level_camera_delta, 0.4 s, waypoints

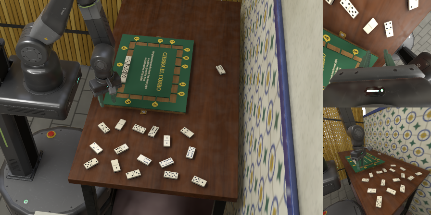R -189 1290 1166, 0 100 1, -87 0 -48, 38. Base. Camera 1373, 1 75 66, 100 -1 0

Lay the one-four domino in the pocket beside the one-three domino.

R488532435500481500500 B500500500
